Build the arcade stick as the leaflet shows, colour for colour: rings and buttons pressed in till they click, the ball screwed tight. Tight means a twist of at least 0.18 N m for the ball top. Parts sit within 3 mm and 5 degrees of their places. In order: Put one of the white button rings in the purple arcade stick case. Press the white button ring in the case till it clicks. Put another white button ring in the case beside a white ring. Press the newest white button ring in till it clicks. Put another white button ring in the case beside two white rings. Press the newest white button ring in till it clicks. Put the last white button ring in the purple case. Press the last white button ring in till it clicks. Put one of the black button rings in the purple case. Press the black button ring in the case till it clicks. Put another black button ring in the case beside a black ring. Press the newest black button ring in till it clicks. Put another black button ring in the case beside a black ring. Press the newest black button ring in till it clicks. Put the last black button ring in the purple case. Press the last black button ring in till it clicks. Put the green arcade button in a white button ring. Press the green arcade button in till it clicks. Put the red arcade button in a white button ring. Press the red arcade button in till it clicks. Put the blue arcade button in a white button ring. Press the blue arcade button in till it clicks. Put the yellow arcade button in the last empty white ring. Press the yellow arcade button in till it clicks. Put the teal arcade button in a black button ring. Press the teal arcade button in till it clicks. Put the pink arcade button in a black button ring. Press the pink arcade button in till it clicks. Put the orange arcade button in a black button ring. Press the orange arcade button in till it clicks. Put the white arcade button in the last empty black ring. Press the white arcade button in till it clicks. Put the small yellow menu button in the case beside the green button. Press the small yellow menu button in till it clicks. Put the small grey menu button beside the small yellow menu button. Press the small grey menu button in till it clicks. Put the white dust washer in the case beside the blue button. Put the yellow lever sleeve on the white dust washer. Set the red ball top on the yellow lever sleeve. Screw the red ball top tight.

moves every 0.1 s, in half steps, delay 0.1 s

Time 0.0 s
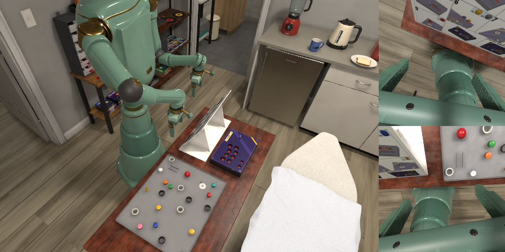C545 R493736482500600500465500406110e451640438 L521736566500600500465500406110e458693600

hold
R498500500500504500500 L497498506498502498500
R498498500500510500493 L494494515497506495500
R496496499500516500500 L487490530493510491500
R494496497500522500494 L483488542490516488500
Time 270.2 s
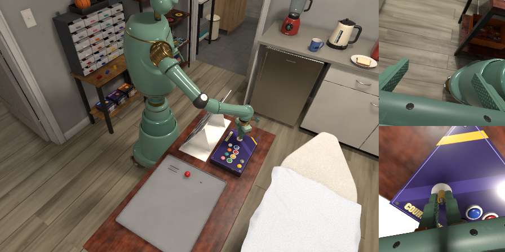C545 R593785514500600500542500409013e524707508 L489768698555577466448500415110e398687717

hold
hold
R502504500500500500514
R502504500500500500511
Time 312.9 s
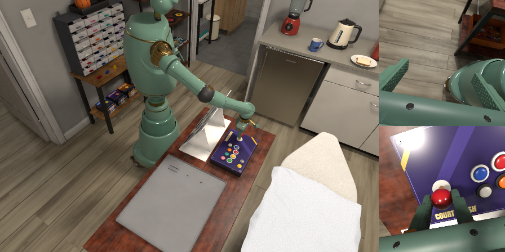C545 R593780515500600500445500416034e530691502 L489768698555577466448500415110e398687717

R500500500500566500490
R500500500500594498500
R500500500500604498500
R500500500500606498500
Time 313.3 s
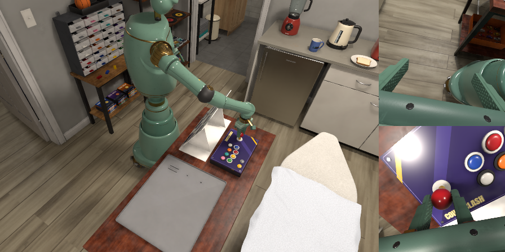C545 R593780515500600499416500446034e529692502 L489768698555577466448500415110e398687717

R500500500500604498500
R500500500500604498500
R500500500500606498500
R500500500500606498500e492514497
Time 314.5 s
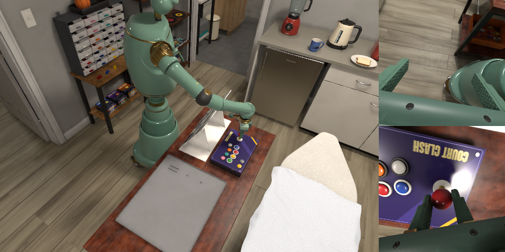C545 R593780514500600500522500598034e527697502 L489768698555577466448500415110e398687717

R498500502500606500500
R500500502500606500500
R500500502500606500500
R500500502500606500500
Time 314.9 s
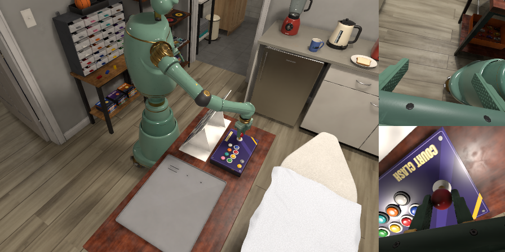C545 R593780514500600500585500553034e526699503 L489768698555577467448500415110e398687717

R500500502500606498500
R500500502500606498500
R500500500500608500500
R500500498500608500500
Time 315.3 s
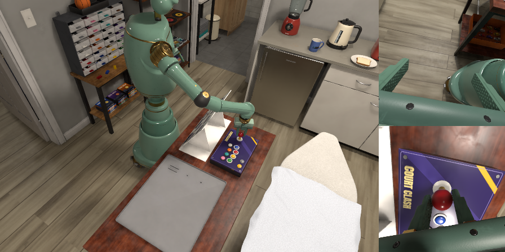C545 R593780515500600500598500479035e525701503 L489768698555577467448500415110e398687717

R498500500500608498500
R498498500500608498500
R498500500500608500500
R498500500500584502500
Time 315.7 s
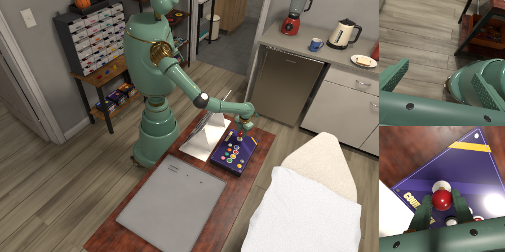C545 R593780515501600500553500416034e524703503 L489768698555577467448500415110e398687717

R498500500500544500500
hold
hold
hold
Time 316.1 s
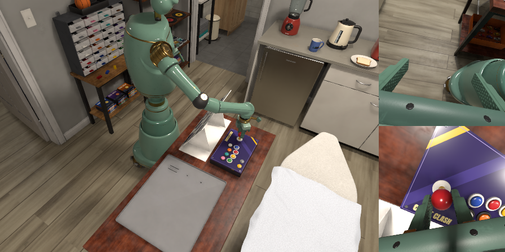C545 R593780514501600500519500402034e524704504 L489768698555577466448500415110e398687717

R500500500502502500514
R500500500502502500512
hold
hold
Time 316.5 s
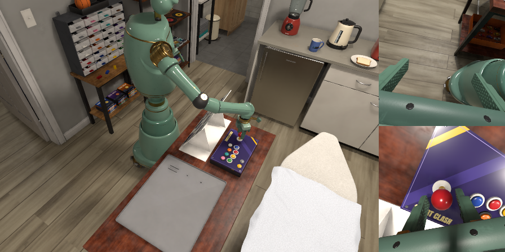C545 R593780515500600501518500402045e524704504 L489768698555577466448500415110e398687717

hold
hold
R498484500
R498466502500500500506e494492487
R496444501
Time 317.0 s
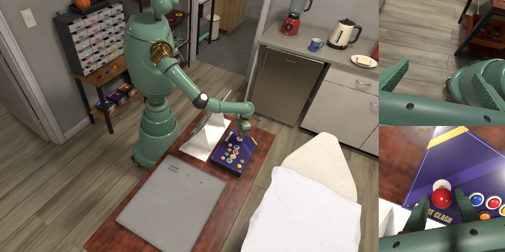C545 R593778515501600501518500402045e524703503 L489768698555577466448500415110e398687717

R492430501500500500509
R485414504
R475408506500500502507
R464420510
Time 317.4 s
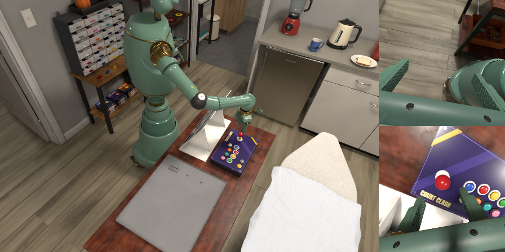C545 R590762515501600500518500402067e521698496 L489768698555577466448500415110e398687717

R458440512500500502503
R460462510
R467480507
R481492505
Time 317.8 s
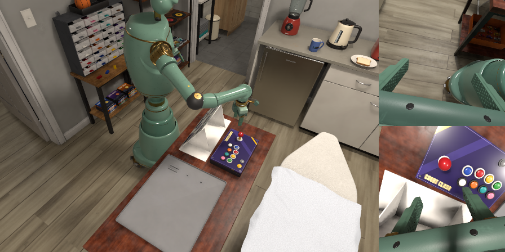C545 R582751517501600499518499402070e516692488 L489768698555577466448500415110e398687717

hold
hold
hold
hold
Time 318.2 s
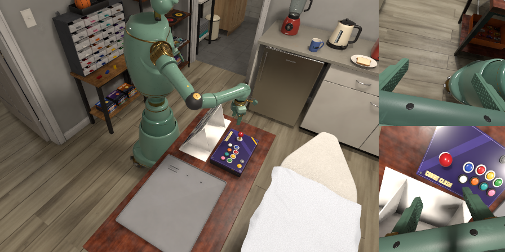C545 R581750518500600500518500402070e515691487 L489768698555577466448500415110e398687717

hold
R500500500
hold
hold
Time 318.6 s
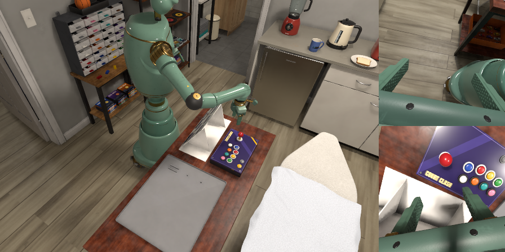C545 R581750518500600500518500402070e515691487 L489768698555577466448500415110e398687717

hold
hold
hold
hold
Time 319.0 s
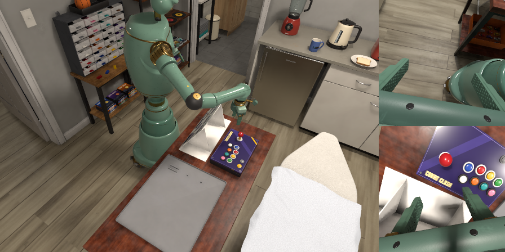C545 R581750518500600500518500402070e515691487 L489768698555577466448500415110e398687717

done
